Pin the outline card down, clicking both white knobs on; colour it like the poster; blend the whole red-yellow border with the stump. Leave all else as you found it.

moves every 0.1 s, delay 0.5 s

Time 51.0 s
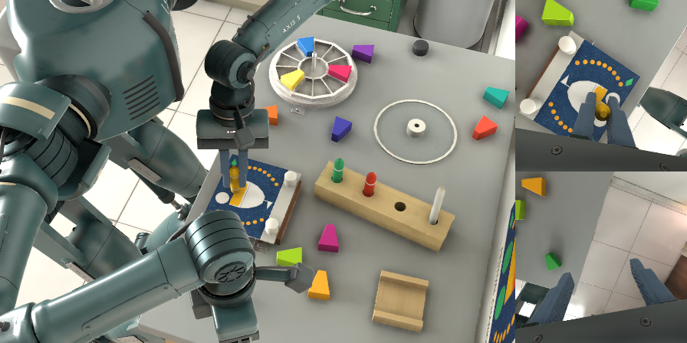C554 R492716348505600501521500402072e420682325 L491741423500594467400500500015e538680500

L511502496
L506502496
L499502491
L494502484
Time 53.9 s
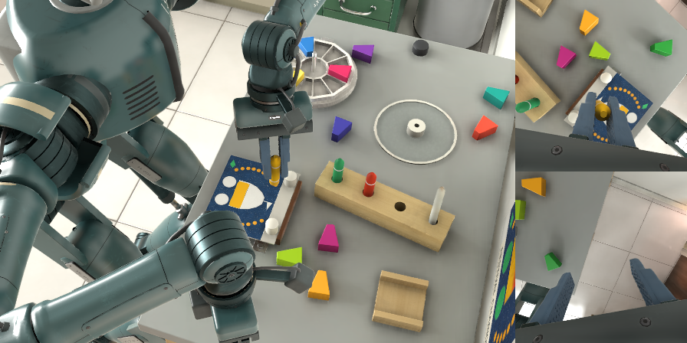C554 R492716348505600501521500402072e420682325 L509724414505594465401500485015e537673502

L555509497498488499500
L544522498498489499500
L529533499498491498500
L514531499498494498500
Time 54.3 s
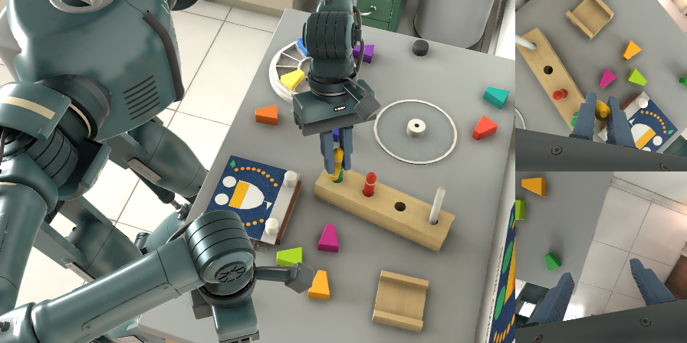C554 R492716348505600501521500402072e420682325 L533719413511592464404500471015e537674507

L505521499499496499500
L500510500e500500500
L499504500e500499499
Le500499500
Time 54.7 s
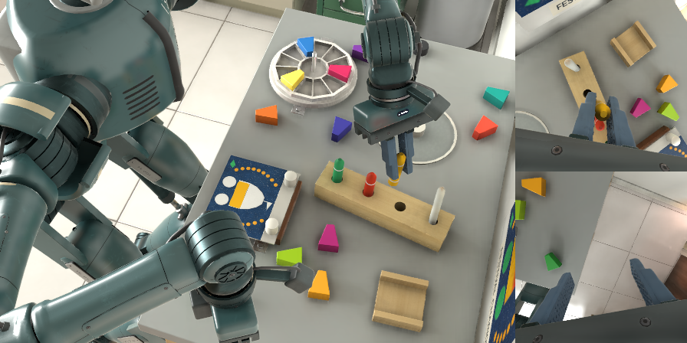C554 R492716348505600501521500402072e420682325 L557726412519591463411500454015e539681507

hold
hold
L499504500
L500508500
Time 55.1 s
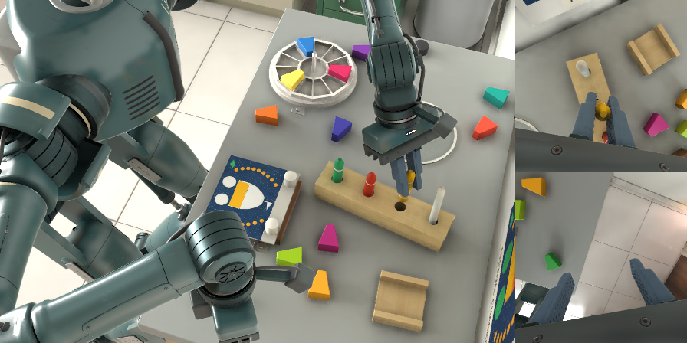C554 R492716348505600501521500402072e420682325 L560733412522590463414501450015e539683507

L500514500
L500518500
L500519500
L500517500
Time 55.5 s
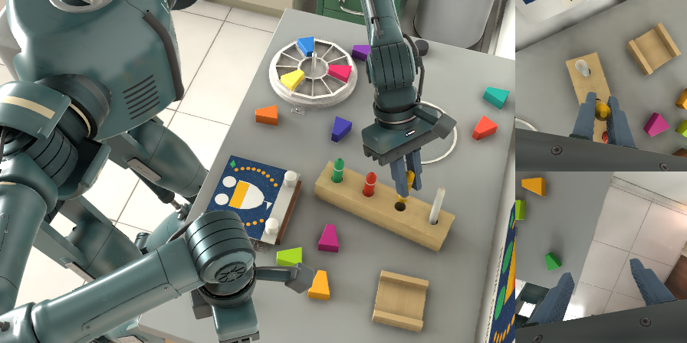C554 R492716348505600501521500402072e420682325 L560733412522590463414500450015e539683507

L500513500
L500509500
L500504500
L500501500
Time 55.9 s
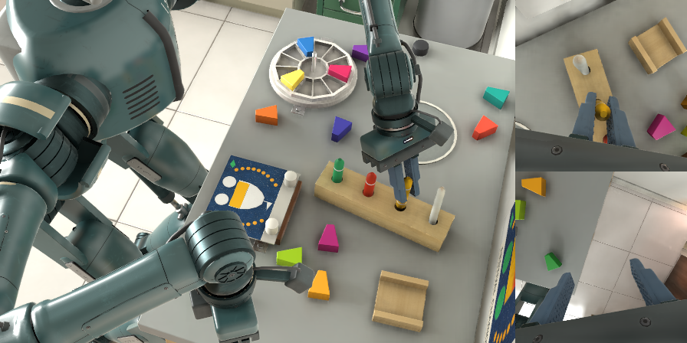C554 R492716348505600501521500402072e420682325 L560738412522590463414500450015e539686507

hold
hold
L500500500500500500521
hold
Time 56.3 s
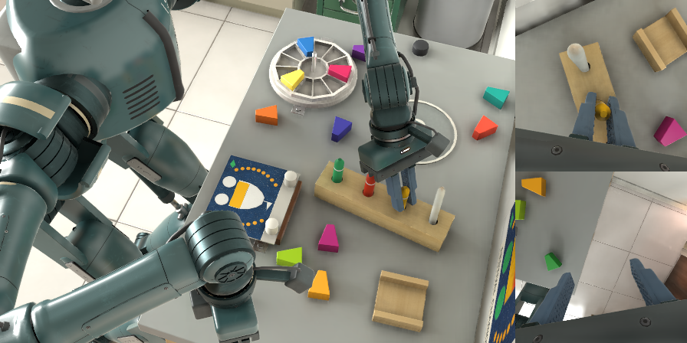C554 R492716348505600501521500402072e420682325 L560744412522590463414500450015e539689507

hold
hold
hold
hold
hold
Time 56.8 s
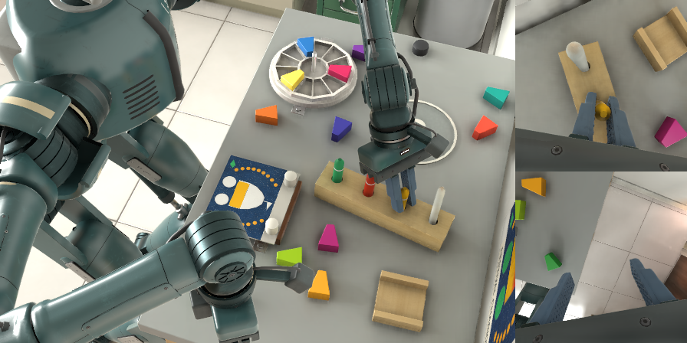C554 R492716348505600501521500402072e420682325 L560745412522590463414500450021e539689507

hold
hold
L500495500
L500489500
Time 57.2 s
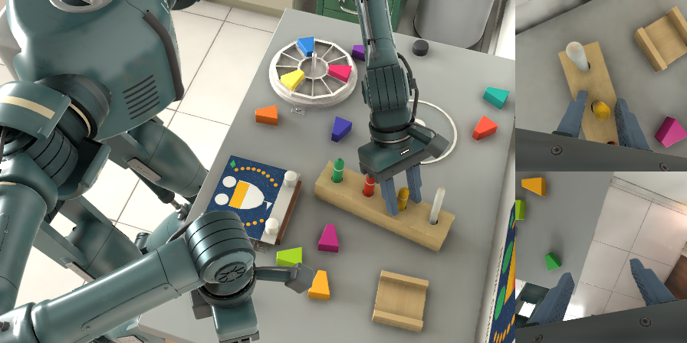C554 R492716348505600501521500402072e420682325 L560745412522590463414500450036e539689507

L500478500
L499472501500500500503e499484500
L492470505e498481506
L484475509
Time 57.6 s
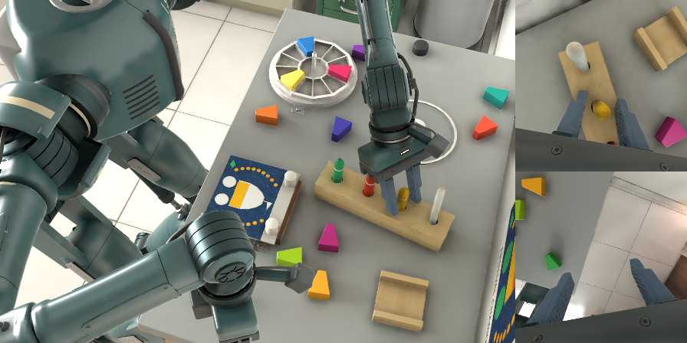C554 R492716348505600501521500402072e420682325 L560745412522590463414500450036e539689507

L476486514
L474495515
L479501513
L486501508
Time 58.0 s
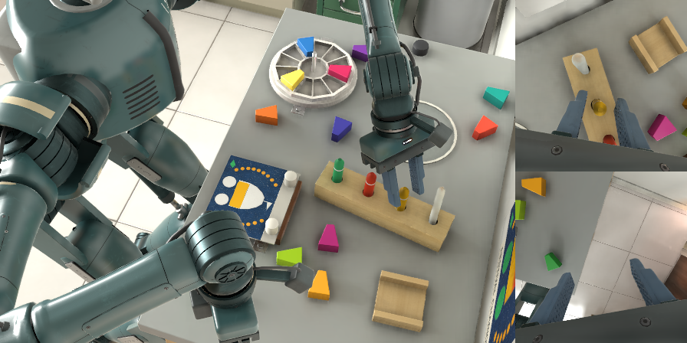C554 R492716348505600501521500402072e420682325 L559735412522590463414501450039e539683508

hold
L498500501
hold
hold
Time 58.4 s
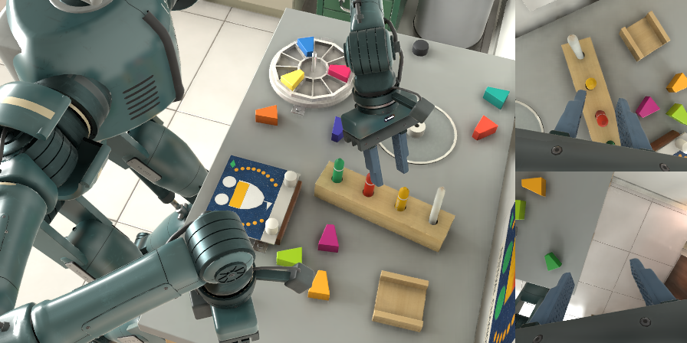C554 R492716348505600501521500402072e420682325 L550730418522590463414501450039e538680514

hold
L500507500
L500515500
L500526500
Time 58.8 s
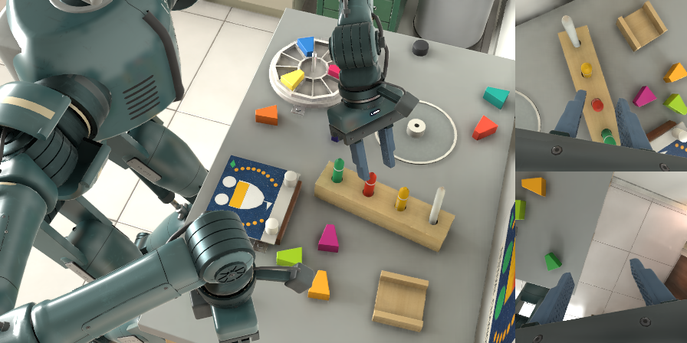C554 R492716348505600501521500402072e420682325 L547730419522590463414501450039e538680515

L500531500e502513499
L500528500e501509499
L499519500e501508501
L499510500e500505500
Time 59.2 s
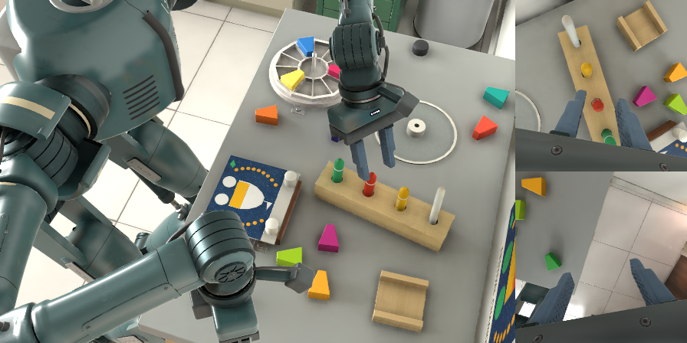C554 R492716348505600501521500402072e420682325 L547732419522590463414500450039e539682515

hold
hold
L500499500499500500469
hold
